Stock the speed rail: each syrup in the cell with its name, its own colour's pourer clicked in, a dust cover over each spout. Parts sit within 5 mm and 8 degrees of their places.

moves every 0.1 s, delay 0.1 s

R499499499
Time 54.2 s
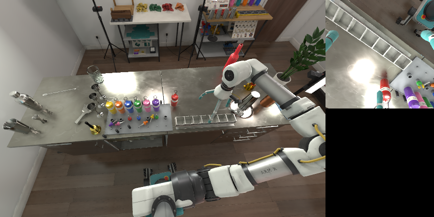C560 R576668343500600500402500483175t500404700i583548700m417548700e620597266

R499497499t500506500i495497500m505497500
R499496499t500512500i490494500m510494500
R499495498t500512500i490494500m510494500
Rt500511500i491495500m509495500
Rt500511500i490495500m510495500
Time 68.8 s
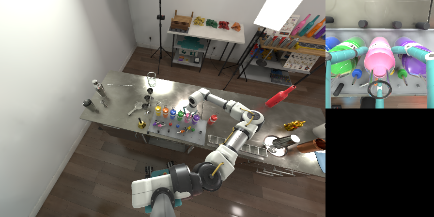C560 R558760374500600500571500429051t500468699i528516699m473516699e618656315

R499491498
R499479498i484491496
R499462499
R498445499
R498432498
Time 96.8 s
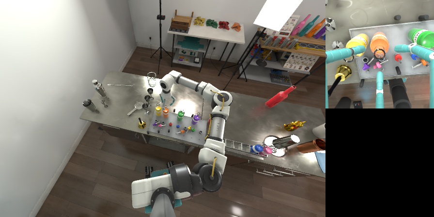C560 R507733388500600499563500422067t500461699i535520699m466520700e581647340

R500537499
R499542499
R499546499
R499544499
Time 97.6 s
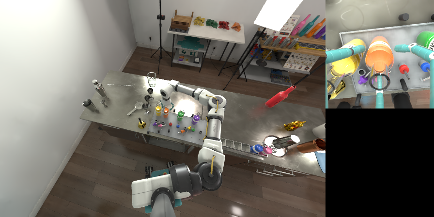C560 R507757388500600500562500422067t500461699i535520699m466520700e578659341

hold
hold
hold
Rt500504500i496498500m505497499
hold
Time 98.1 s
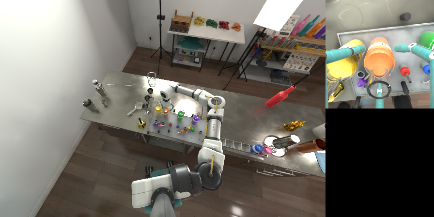C560 R507760388500600500562500422067t500461699i535520699m466520700e578660341

Rt500504501i496498500m505497500
Rt500504500i496498500m504498500
Rt500504500i496498500m504498500
Rt500505500i496497500m504498500
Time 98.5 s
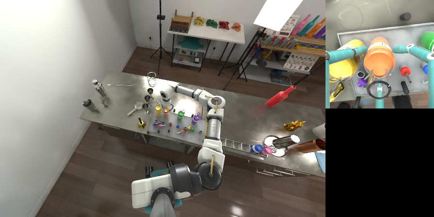C560 R507760388500600500562500422056t500466700i530518699m471517699e578660341

Rt500499500i500499500m499500500
Rt500504499i494496499m506496499
Rt500509498i488493497m512493497
R499499499t500514497i483491496m517490496
R499492499t500513497i484491496
R499479499
R499461499e505479499
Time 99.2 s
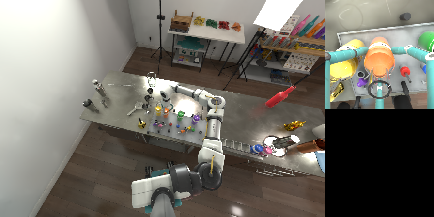C560 R507759388500600500563500422050t500468699i528516699m473515700e578660341

R499442499
R499429498
R498423498i485488495m514493495
R499422498
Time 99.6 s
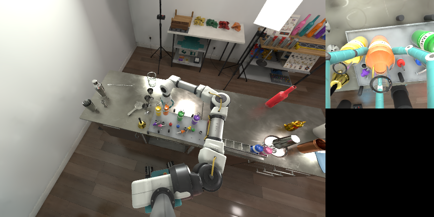C560 R507741388500600500563501422050t500468699i528518700m474514700e580652340

R499424498
R503427496
R509431493
R520441488
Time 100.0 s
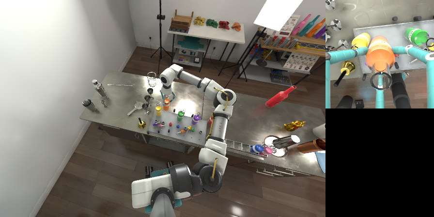C560 R508716388500600500562501422050t500468699i528517700m475515699e582641338

R533454482e530481482
R545470476500499500500e542489476
R555485471e552499470
R561496468499498500500i485487495m513494497e557508465
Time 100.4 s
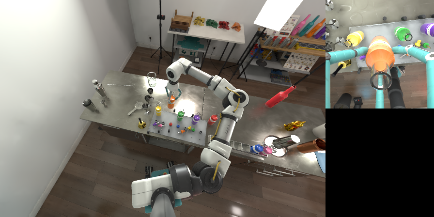C560 R520703382500600501563501422050t500468699i528517700m475515699e591634333

R564503467e557512461
R564506467e554513458
R563506467500499499500e551515455
R562506467e548516452
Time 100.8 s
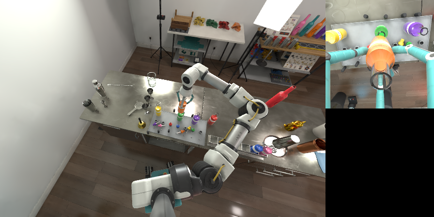C560 R541705372499600500564501423050t500468699i529517700m476515699e610637320

R562506467500498499500e546518448
R562506467
R562506467
R563506467499499499500
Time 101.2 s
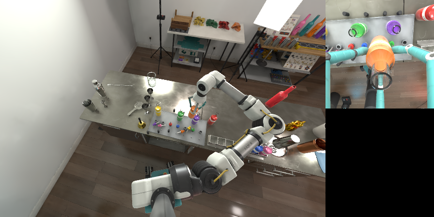C560 R562707362500600501565501424050t500468699i529517700m476515699e625643303

R563506467t500511498m511493497
R563506467499498500500
R563506467
R563506466
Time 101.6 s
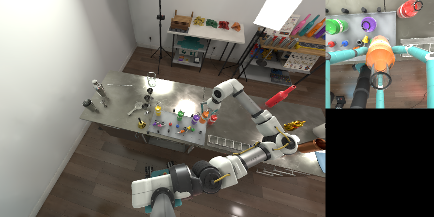C560 R583710351499600500566501425050t500468699i529516700m476515699e636651284

R563507466500499499500
R563506467e509527441
R563506467500499499500
R562506467500499499500
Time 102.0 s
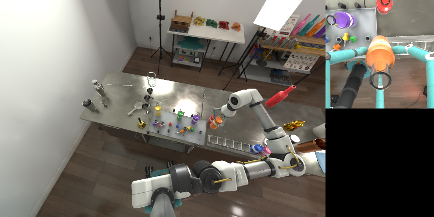C560 R605714341499600500567501426050t500468699i529516700m476515699e640659264

R562507467500498499500
R562507467e499503450
R563506467e498494453
R563505467500499499500t501512497i483488494m510493497e497485458
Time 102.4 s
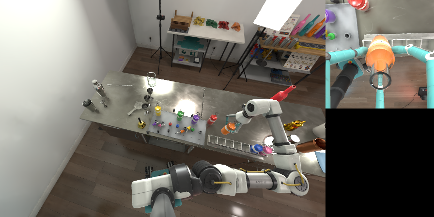C560 R626717330499600501569501427050t500468699i529516700m476515699e641665246

R563504468500499499500e496489464
R563505468500498499500e495495470
R563506468t501512497i485488495m510494497e495499475
R562510468e495503479
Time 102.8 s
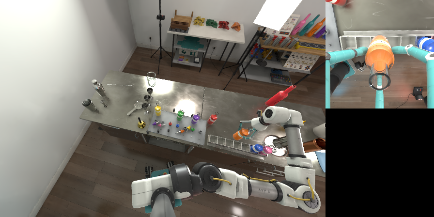C560 R648719320499600500570501428050t500467699i528516699m475514699e639662233

R559516469500499499500e496503484
R551527473500499499500e497506490
R541538479
R527544485
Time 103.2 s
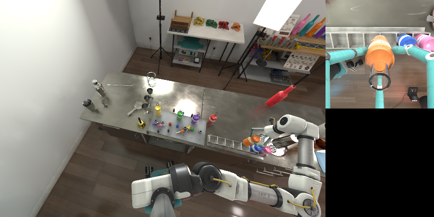C560 R668727311499600500571501429050t500468699i528516699m475514699e637663227

R515542491t501512498m510495498
R506531495e500507502
R500516498
hold
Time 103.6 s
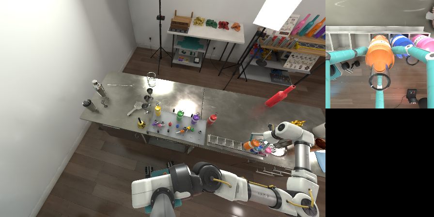C560 R674741308500600500571500429050t500468699i528516699m475514699e636665225

hold
R498497500
Rt501513497i485487495
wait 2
R498496501
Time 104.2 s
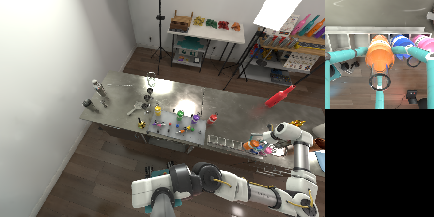C560 R674742308500600500571500429050t500468699i529516699m475515699e636666225

R497496501
R497496501
Rt501512497
hold
hold
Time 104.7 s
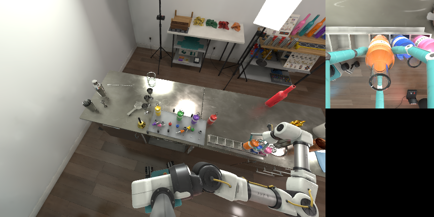C560 R673742308500600500571500429050t500468699i529516699m475515699e636666225

R498500499
R497504498499500501500
R497510498
R498516499
R498523500e501506507
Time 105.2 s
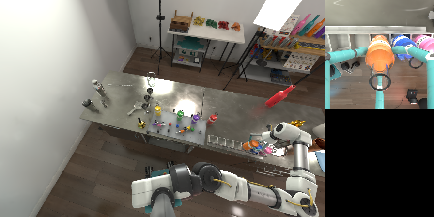C560 R673744308499600499571500429050t500468699i529516699m475515699e637666225

R498528500t501512498i486486495m510495497e501509508
R498525500e501509508
R498519500
R498509499
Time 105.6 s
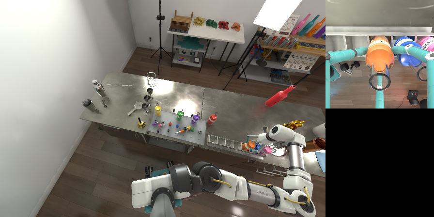C560 R673754308499600499571500429050t500467699i529515699m475515699e637668226

R498503499
hold
hold
hold
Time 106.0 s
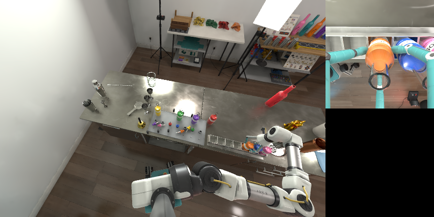C560 R673757307499600499571500429050t500467699i529515699m476515699e637668227

Rt501509498i489490497m506496498
R498495500t500503499i496497499m502499499
R498494500t500499500i501500500m499500500
R498492500t500499500i501500500m499501500
R498487500t500498500i501501500m498501500
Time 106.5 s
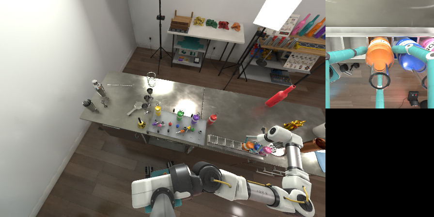C560 R673756308499600499571500429053t500465699i531516699m475515699e637668227

R498479499t500498500i502501500m498502500
R498464499t500495500i505503500m494504500e501496502
R498450500i504503500m493504500e501493501
R494445502i502502500m494503500e502492504
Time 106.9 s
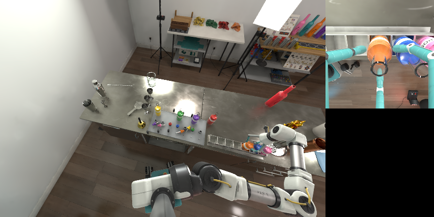C560 R673748308499600499571500429062t500462699i534518700m470518699e637667226

R488449506i500501500e503490507
R476460514e504492512
R464473522e504496514
R452484530
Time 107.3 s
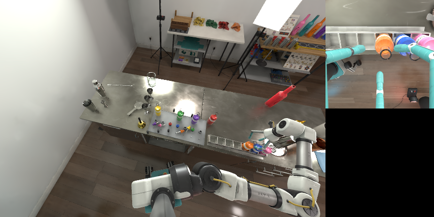C560 R669733311499600500571500429067t500460699i535519699m466520699e637664226

R444491535
R440495537
R438497538500500500500e506497532
R438497538e506497536
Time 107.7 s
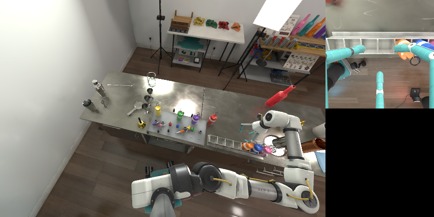C560 R651730322500600499571500429067t500460699i535520699m466520699e639663232

R438496538e505496538
R439496538e504494541
R439496538e502494546
R438497538
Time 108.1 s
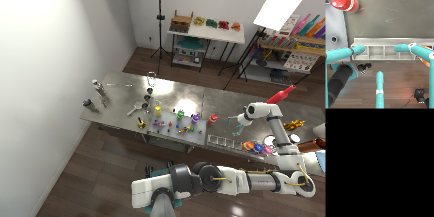C560 R631728335500600499571499429067t500460699i535520699m466520699e641661245

R438497537
R438496537
R438496537
R438496537501500500500
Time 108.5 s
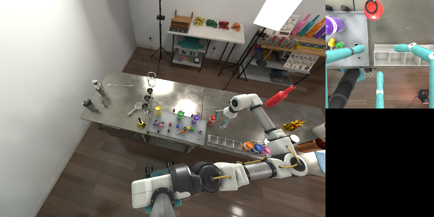C560 R611728348500600499571499429067t500460699i535520699m466520699e641658262

R439496537
R439496536
R440497535
R446499531e479492548
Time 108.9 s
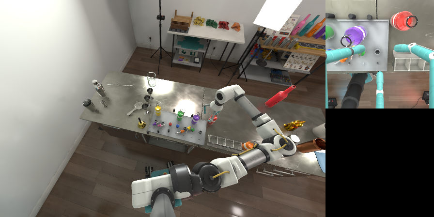C560 R591727360500600499571499429067t500460699i535520699m466520699e636655282

R455504526e480493541
R469511517
R481517509
R491515503
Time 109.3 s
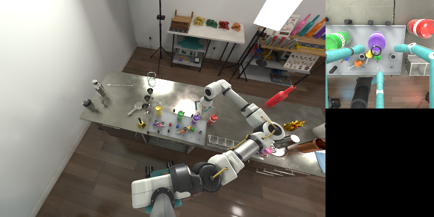C560 R577730369500600499571499429067t500460699i535520699m466520699e630652297

hold
hold
hold
R499499499
hold
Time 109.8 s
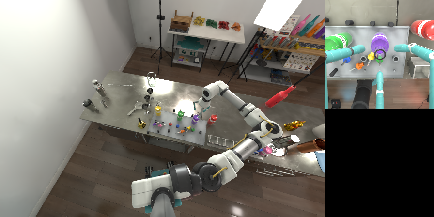C560 R575733370500600500571500429067t500460699i535520699m466520699e629653299

R499505499
R499516498
R500529498
R500539499
R500544499
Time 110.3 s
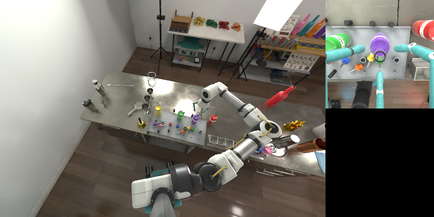C560 R576738370500600500571500429067t500460699i535520699m466520699e629654300

R499546499
R499542498
R499535498
R499524498
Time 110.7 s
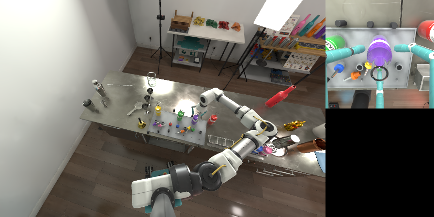C560 R576753370500600499571500429067t500460699i535520699m466520699e627658301

hold
R499504499
hold
hold
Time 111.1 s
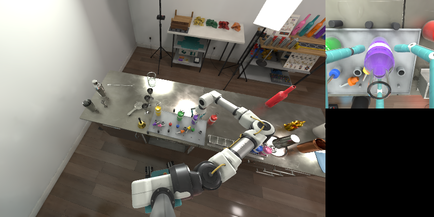C560 R576759370500600500571500429067t500460699i535520699m466520699e627660302

hold
hold
hold
R499499497
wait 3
